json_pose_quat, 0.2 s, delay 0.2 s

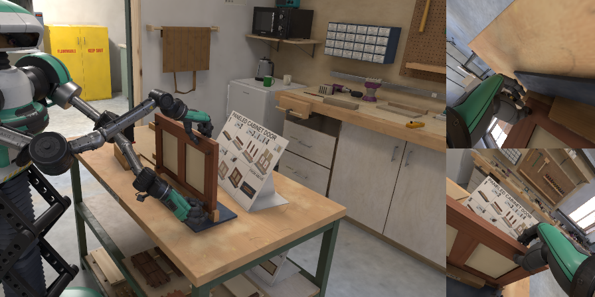R 629 102 281, 21 20 -96, 68 67 29, 16, tips 15 30 124, 24 61 125, 5 61 125, -10 43 56, -22 42 50. L 657 21 60, 73 65 -23, -40 67 62, 25, tips 15 -28 123, 24 -68 125, 6 -68 125, -10 -40 66, -21 -40 59. Base. Camera 830 -1025 700, -10 93 -37, 99 13 6
{"right": {"position": [0.629, 0.102, 0.281], "rotation": [0.057, 0.382, 0.913, 0.133], "gripper": 0.016, "thumb": [0.015, 0.030, 0.124], "index": [0.024, 0.061, 0.125], "middle": [0.005, 0.061, 0.125], "ring": [-0.010, 0.043, 0.056], "little": [-0.022, 0.042, 0.050]}, "left": {"position": [0.657, 0.021, 0.060], "rotation": [0.472, -0.014, 0.783, 0.405], "gripper": 0.025, "thumb": [0.015, -0.028, 0.123], "index": [0.024, -0.068, 0.125], "middle": [0.006, -0.068, 0.125], "ring": [-0.010, -0.040, 0.066], "little": [-0.021, -0.040, 0.059]}, "base": [0.000, 0.000, 0.000]}

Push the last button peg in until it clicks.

{"right": {"position": [0.631, 0.104, 0.281], "rotation": [0.057, 0.383, 0.913, 0.133], "gripper": 0.001, "thumb": [0.016, 0.049, 0.118], "index": [0.022, 0.053, 0.122], "middle": [0.005, 0.050, 0.120], "ring": [-0.011, 0.043, 0.056], "little": [-0.021, 0.041, 0.051]}, "left": {"position": [0.667, 0.035, 0.059], "rotation": [0.471, -0.014, 0.782, 0.409], "gripper": 0.046, "thumb": [0.010, -0.006, 0.125], "middle": [0.006, -0.069, 0.125], "little": [-0.022, -0.040, 0.059]}}
